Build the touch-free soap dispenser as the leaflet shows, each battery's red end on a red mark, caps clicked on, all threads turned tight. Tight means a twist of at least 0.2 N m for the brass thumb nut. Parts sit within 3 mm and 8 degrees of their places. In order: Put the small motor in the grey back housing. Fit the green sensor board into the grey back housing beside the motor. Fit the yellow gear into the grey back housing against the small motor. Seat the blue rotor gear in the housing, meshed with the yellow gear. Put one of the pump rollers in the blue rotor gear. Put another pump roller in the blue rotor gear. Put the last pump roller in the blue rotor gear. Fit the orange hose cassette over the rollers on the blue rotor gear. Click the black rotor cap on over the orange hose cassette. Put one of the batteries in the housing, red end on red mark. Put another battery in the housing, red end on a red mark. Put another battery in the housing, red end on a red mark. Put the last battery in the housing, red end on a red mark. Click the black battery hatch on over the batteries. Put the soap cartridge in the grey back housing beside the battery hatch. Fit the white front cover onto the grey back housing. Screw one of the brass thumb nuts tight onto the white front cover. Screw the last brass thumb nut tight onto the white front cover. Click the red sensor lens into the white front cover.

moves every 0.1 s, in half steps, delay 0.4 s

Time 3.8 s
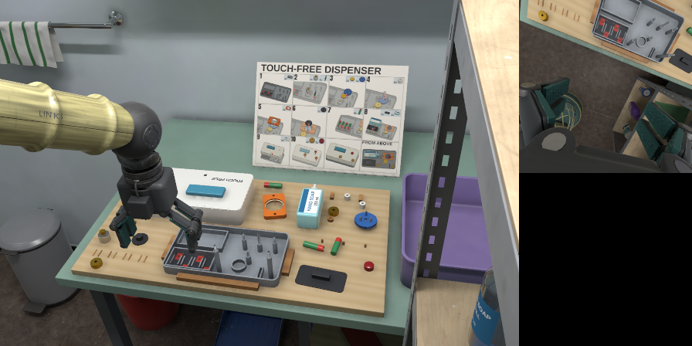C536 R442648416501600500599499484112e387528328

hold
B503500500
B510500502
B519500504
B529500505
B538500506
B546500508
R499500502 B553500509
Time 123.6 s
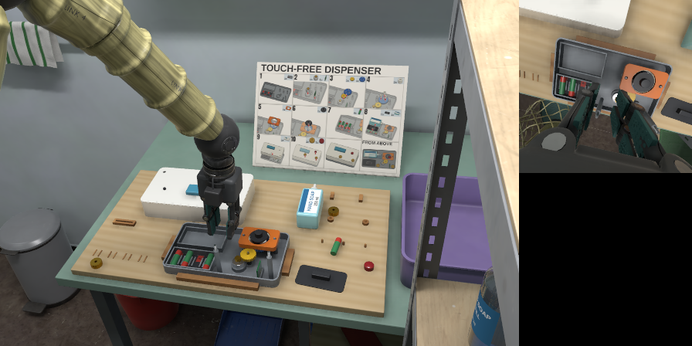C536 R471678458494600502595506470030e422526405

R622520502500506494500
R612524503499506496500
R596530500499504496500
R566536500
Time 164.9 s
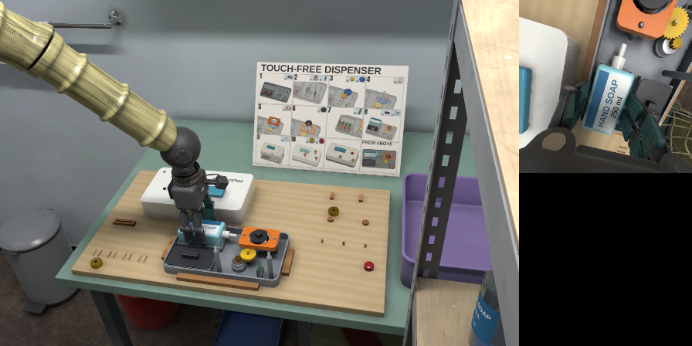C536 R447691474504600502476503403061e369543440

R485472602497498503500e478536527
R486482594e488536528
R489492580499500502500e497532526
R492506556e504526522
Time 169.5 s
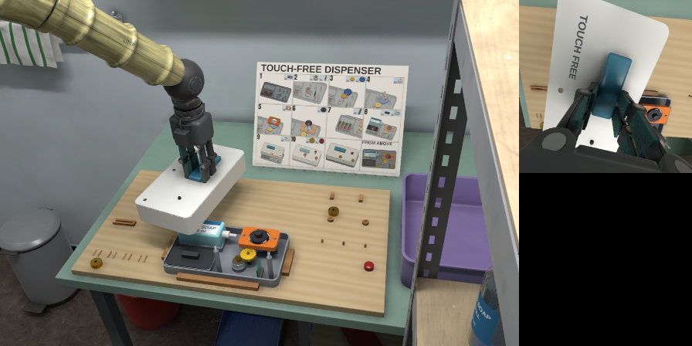C536 R450663491501600500596499472034e390527421

R518470459500414500500e569478426
R519468456500414500500e566482421
R520468454500416500500e570488414
R524472446500416500500e574492409
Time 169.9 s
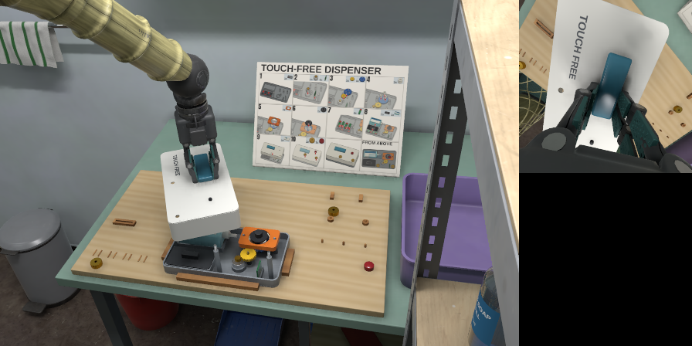C536 R454657482500600500592500539034e407520405

R527480443500422500500e573496413
R518508459500448500500e556508450
R507538481500476500500e535516495
R501554496e520520524
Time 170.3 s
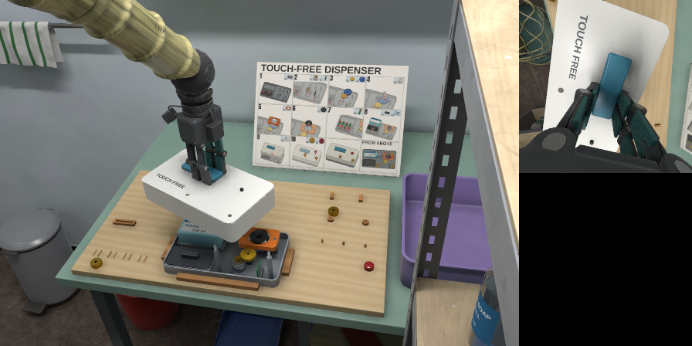C536 R459651472501600500548500588034e422517386

R499554502e513520533
R499552498500500500500e513520533
R499552498e513520533
R498552499
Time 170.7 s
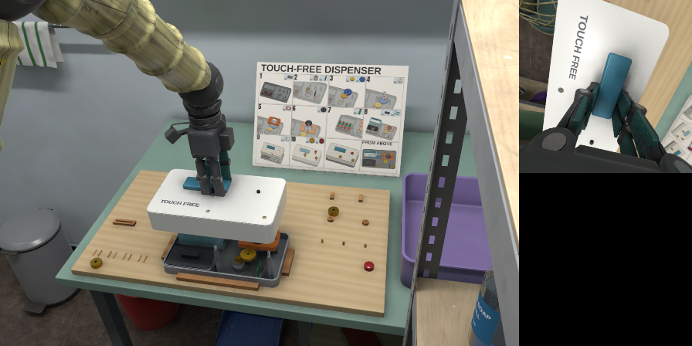C536 R462658466501600500524500597034e432519381

R498552499
R498538499
R498522499
R498508499
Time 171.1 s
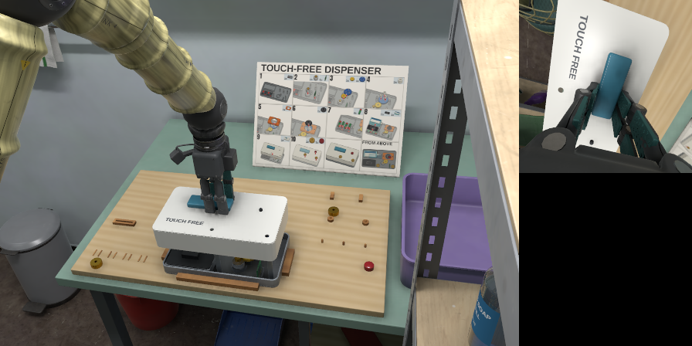C536 R462670466500600500524500597034e435524389

R498502499
hold
hold
hold
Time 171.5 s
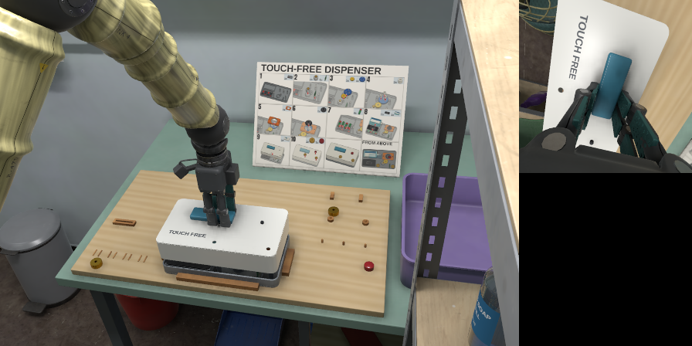C536 R462677466500600500524500597034e436527393

R498498499
R498500499
R498504499
R500506500
R500506500
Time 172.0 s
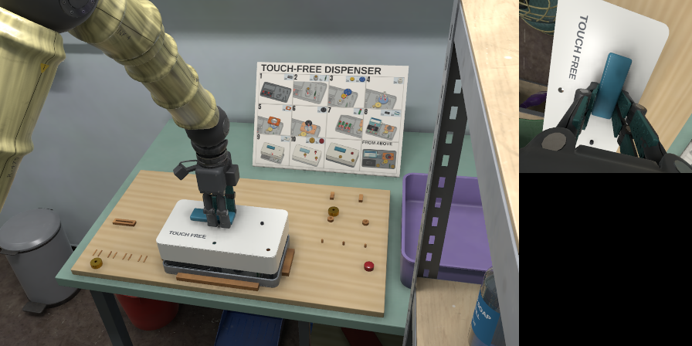C536 R462677466500600500524499597034e437527393

R498504499
hold
R498498499
hold
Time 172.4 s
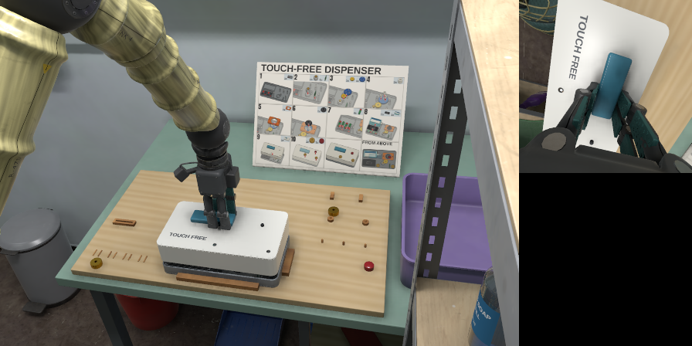C536 R462679466500600500524500597034e437528394

hold
R500506500
R498512499
R498512499
R498506499
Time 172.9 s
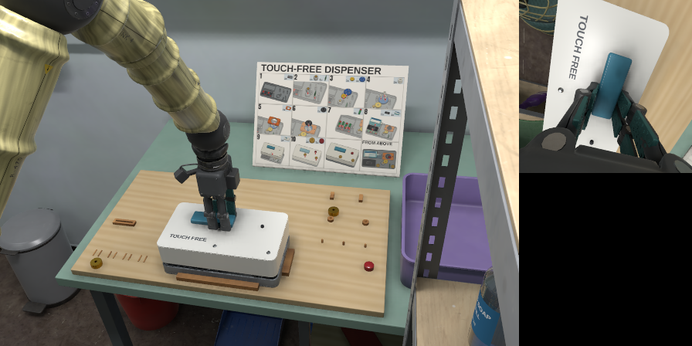C536 R462680466500600500524500597034e437528394

R498500499
hold
hold
R500500500500500500510
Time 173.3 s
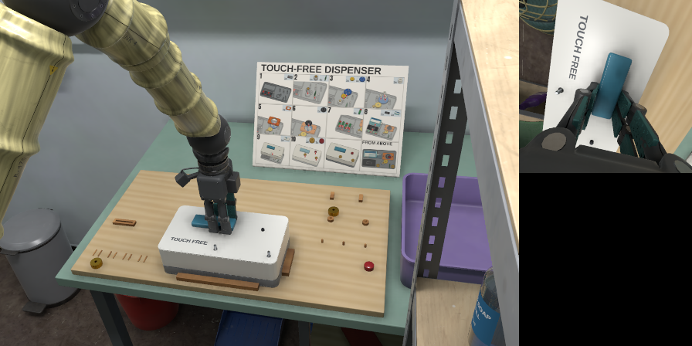C536 R462682466501600500524500597034e438529396

R500500500500500500508
R498498499
hold
hold
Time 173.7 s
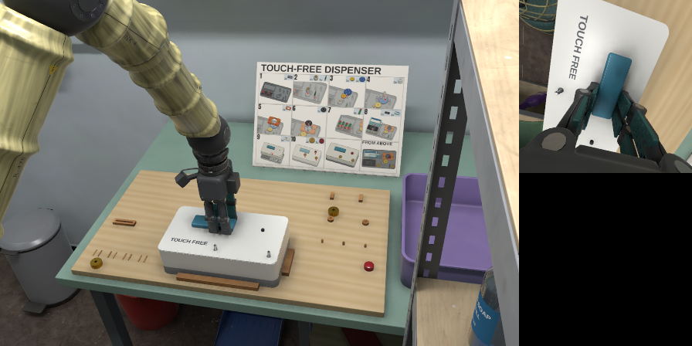C536 R462683466501600500524500597037e438529396

hold
R500484500
R498466499
R486454498500498500500
R470456496500496500500
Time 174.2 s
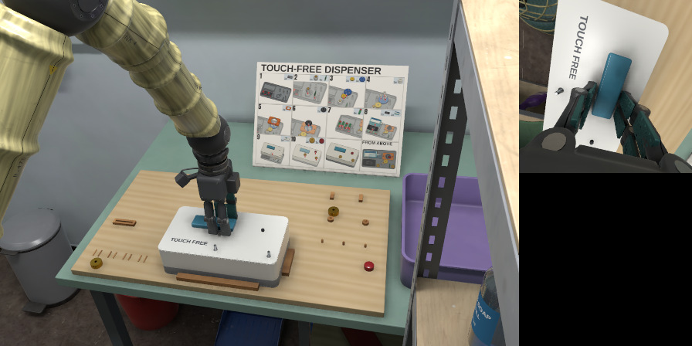C536 R462682466501600500524500597042e438529396

R439474495500492500500
R408496494498490499500
R390512493498486499500
R384518492500484500500
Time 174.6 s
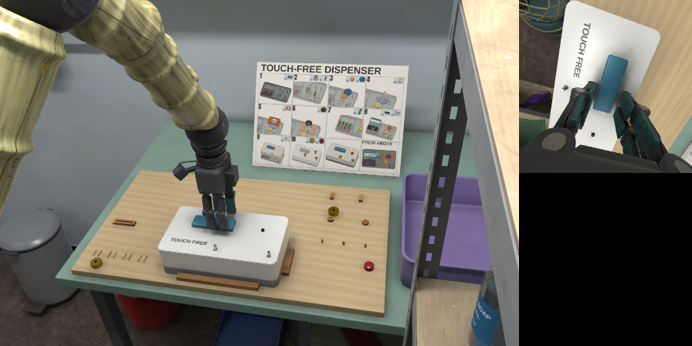C536 R460675466500600500523500597042e435525391

R384520490500482500500e445488526
R386522490499480502500e444492530
R386524492499480502500e447496533
R384524492499480502500e447498533
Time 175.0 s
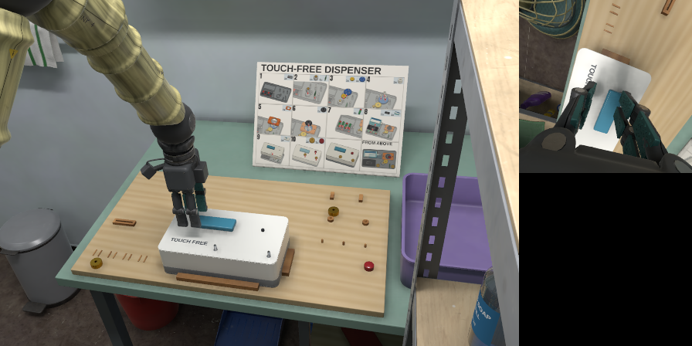C536 R440675465501600500514500599042e423520394

R384524492499482502500
R388526491501484502500
R400530494501486502500
R416532495499490502500
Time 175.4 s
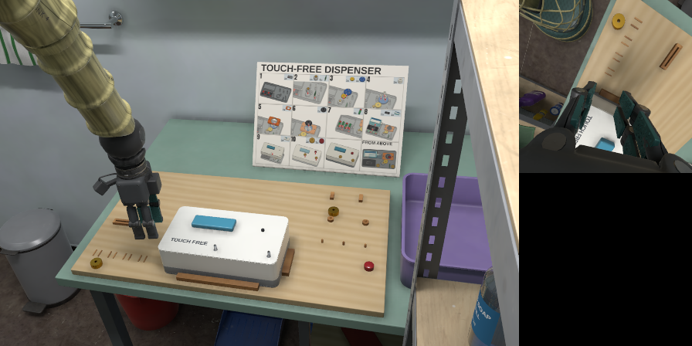C536 R414680463501600500499500600042e409519402

R445534497499494502500
R470534497501496502500
R488528499
R496520499
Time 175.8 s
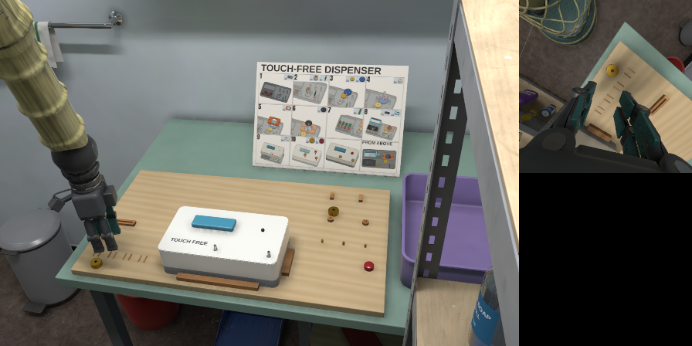C536 R391686461501600500487500599042e395520410

R499510502500500500500
R499504502
hold
hold
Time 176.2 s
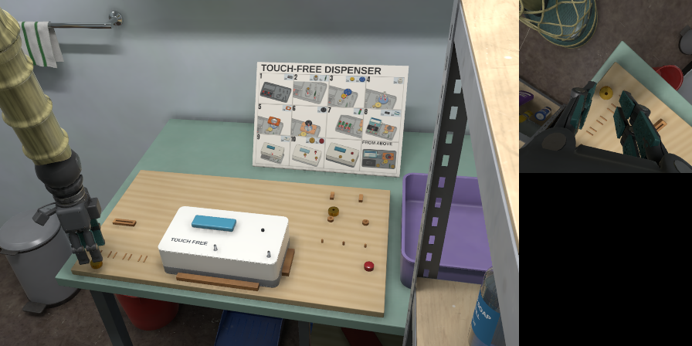C536 R385693460500600500485500599042e392524416

hold
hold
R499516498
R499532498
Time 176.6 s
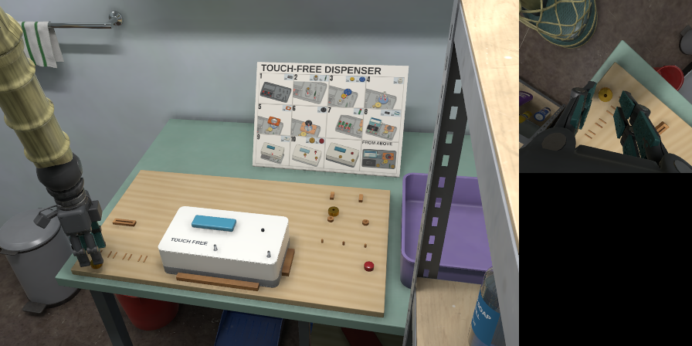C536 R385694461501600500485500599042e392524417

R500532500
R499522502
R498510499502500501500
R498504499
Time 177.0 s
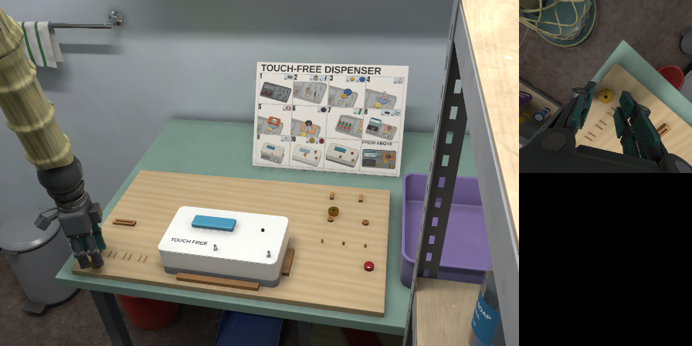C536 R385698460500600500485500599042e391526420

hold
hold
R500498500500500500471
hold
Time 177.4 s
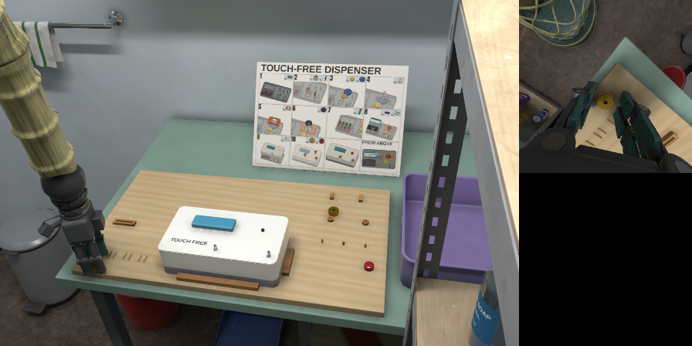C536 R385701461500600501485499599042e390528423

hold
hold
hold
hold
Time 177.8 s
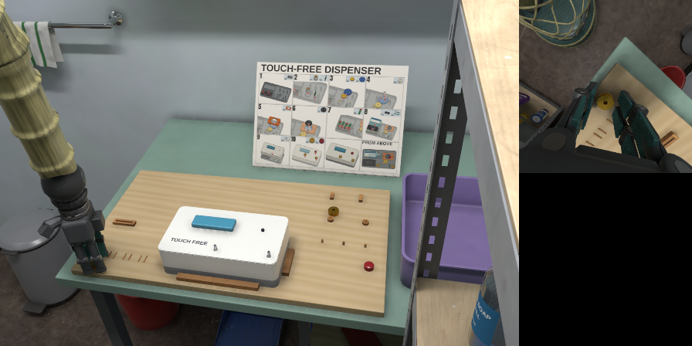C536 R385701461500600501485499599024e391528423

R501482498500498500500
R507462498500496500500
R533446493500488500500
R565440485500476500500
R590446482498466501500e598474418
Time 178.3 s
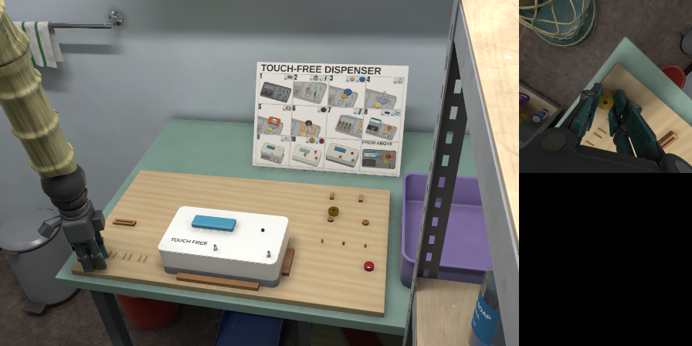C536 R385700461500600501484500599023e391527422

R606452478498460499500e610486415
R610456478498454499500e618494409
R612460478501450498500
R614462479501448498500
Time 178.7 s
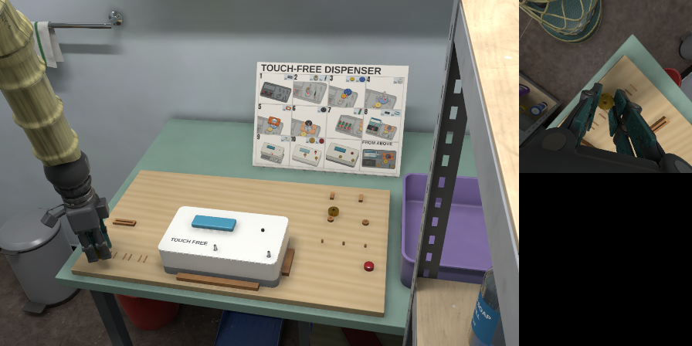C536 R395689458500600501471499596023e407521406

R615462477499448498500
R615460477499450498500
R610462478499454498500e570522408
R604470480499462498500e503492455
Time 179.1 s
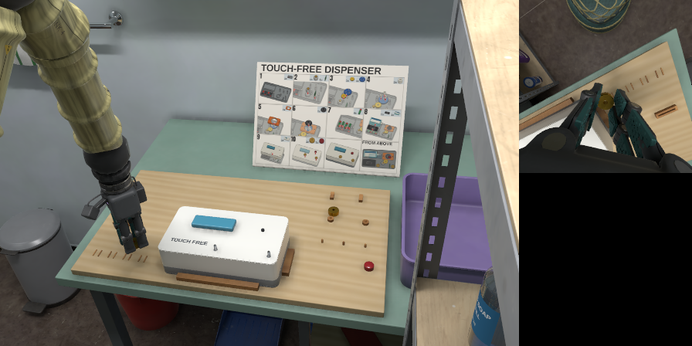C536 R420679454499600501439499579023e434522384

R590480484499470498500e459470497
R563496489499480496500e473482509
R540510493501488496500e500502506
R523518494e508508509
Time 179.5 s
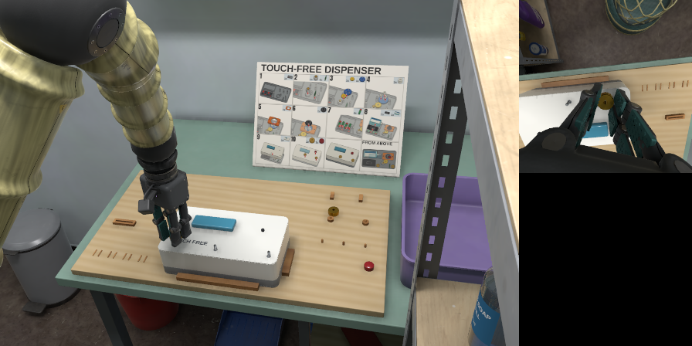C536 R445671448499600500415499553023e449526365

R511516499500498500500e505506512
R499508502e499502510
R496502501e498502506
Re499500502
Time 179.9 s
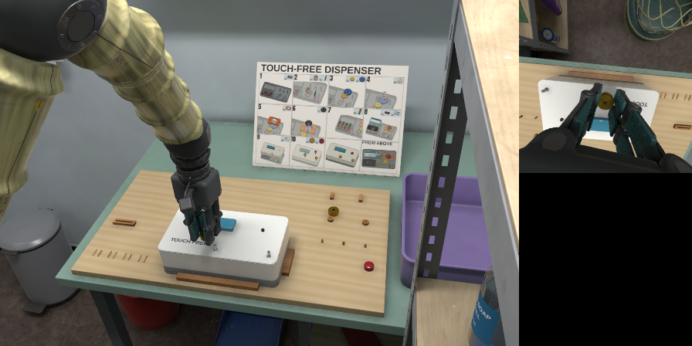C536 R457671446500600500409500541023e448525365

R500500500
hold
hold
hold
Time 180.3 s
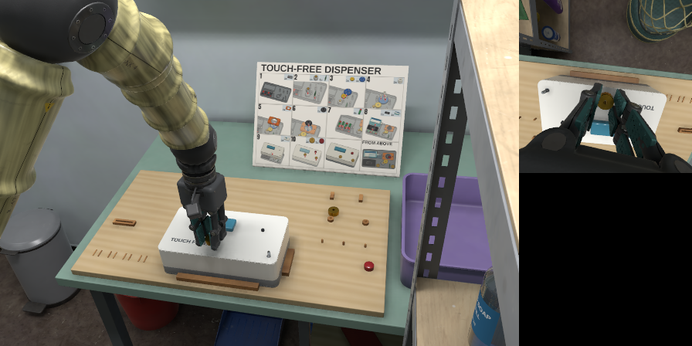C536 R458673446501600500408501540023e448525367

hold
hold
R502508509
R502516513
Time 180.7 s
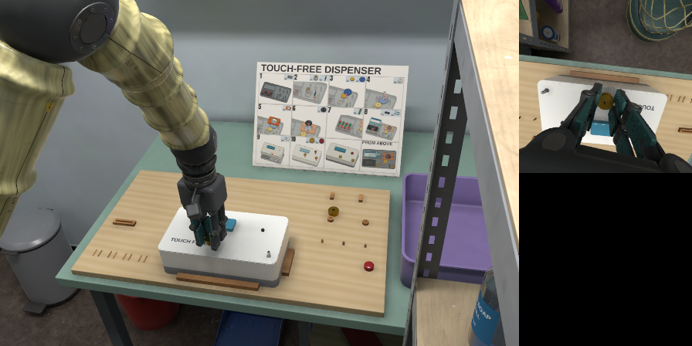C536 R458674446500600500408500540023e448525367

R503518511501502498500
R501516504
R498510499
R499508498
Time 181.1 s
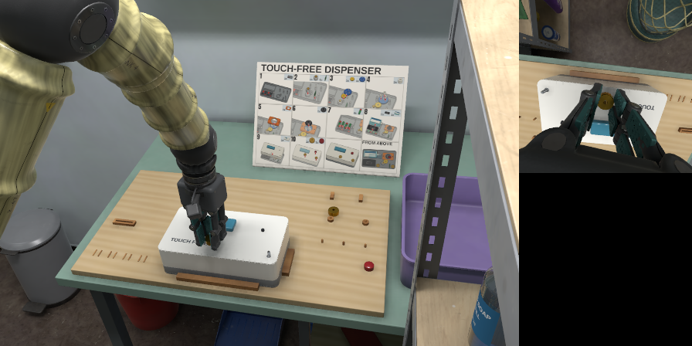C536 R458675447500600500408500540023e448526370

R500512500
R500514500
R498512499
R498506499
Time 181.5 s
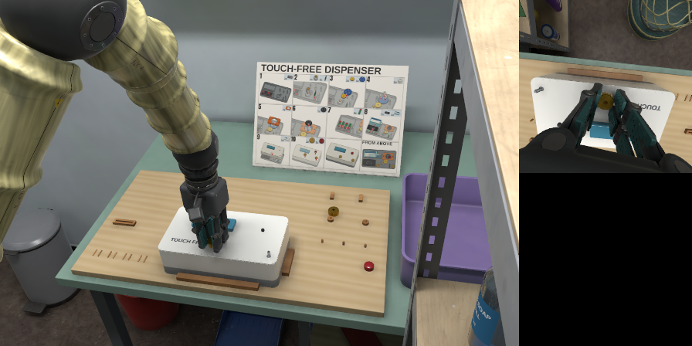C536 R459678448501600500409501541023e448527372

hold
hold
R498500499500528500500
R498500499500558500500
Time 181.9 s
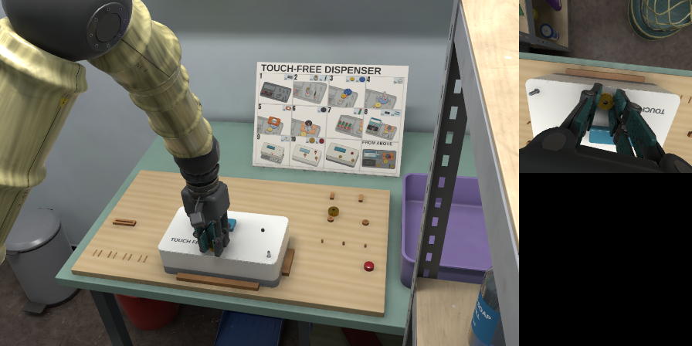C536 R459681448501600500409501541023e449528374

R498500499500582500500
R498500499500600500500
R498500499500608500500e425478559
R498500499500610500500
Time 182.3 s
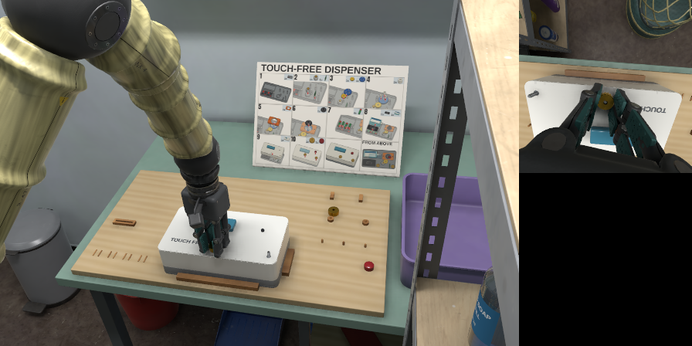C536 R459681448501600501416500554023e445526378

R498500499500610500500
R498500499498608499500
R498500499498608499500e427496560
R498500499500608500500
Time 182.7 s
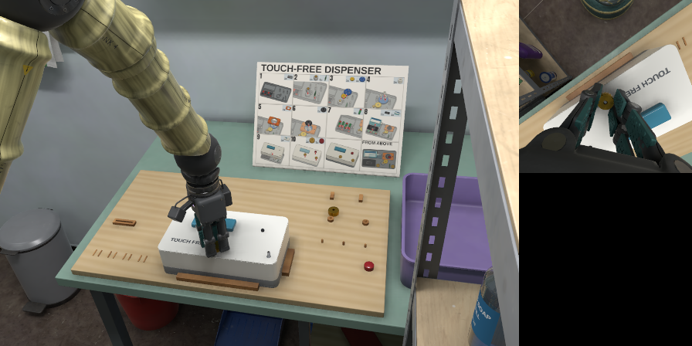C536 R459681448500600501477499597023e431522389

R498500499500608500500
R498500499498608499500e426508562
R498500501498608499500
R498500501500608500500
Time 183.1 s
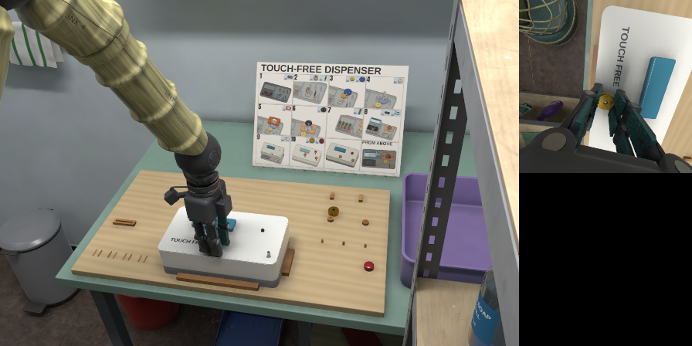C536 R459681448500600501558499582022e417521400

R499500502500608500500e427522560
R500500500500608500500
R499500502500608500500
R499502502499608502500e425540566
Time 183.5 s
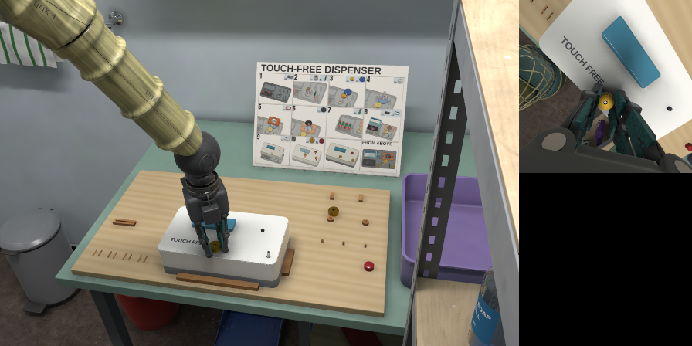C536 R459681448501600501599499512022e402523412

R499502502500608500500
R499502502500608500500
R499502502500608500500e433552558
R499502502500608500500
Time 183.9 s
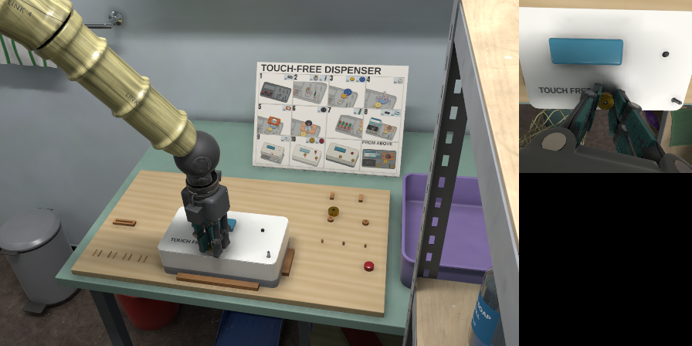C536 R459681448501600501575500434022e386530425

R499502502500610500500e441558552
R499502502502610501500
R501502502502608501500e452558543
R501502502500606500500
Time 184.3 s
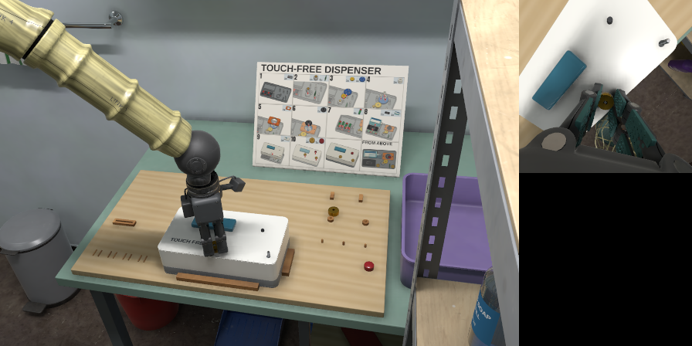C536 R459681448501600500501500400022e371540437

R501502502500606500500e463554535
R501502502502604501500
R501502502502604501500e471548527
R501502502500604500500
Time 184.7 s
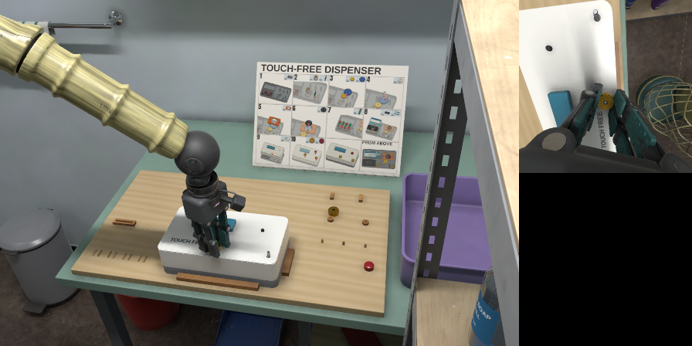C536 R459681448501600500426501433022e360553447

R501502502499604502500e476546524
R501502502502604501500
R501502502502602501500e482540518
R501502502502602501500
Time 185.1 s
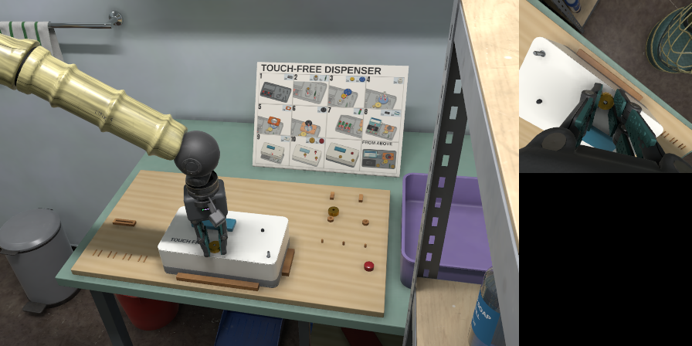C536 R459681448501600500400501508022e353563453

R501502502500594500500e485534515
R501502502500578500500
R501502502502550501500
R501502502502520501500e499510504
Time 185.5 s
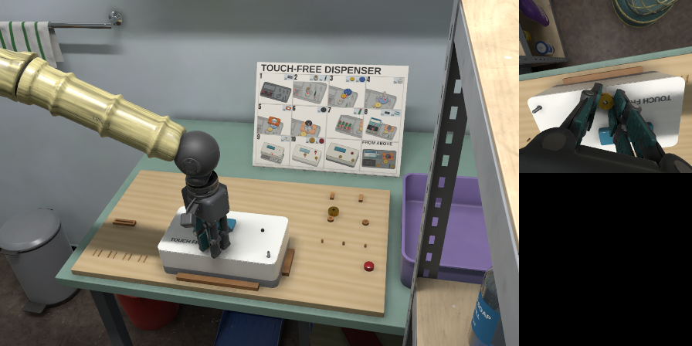C536 R459681448501600500436500577022e349572457

hold
hold
R501502502500498500512
hold
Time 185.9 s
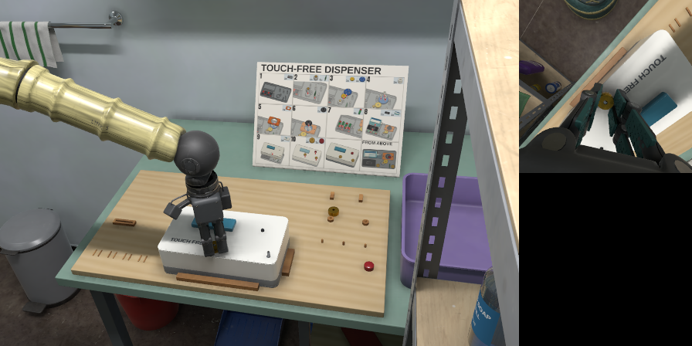C536 R459681448501600500481500598022e347576458

hold
hold
hold
R499498498500482500500
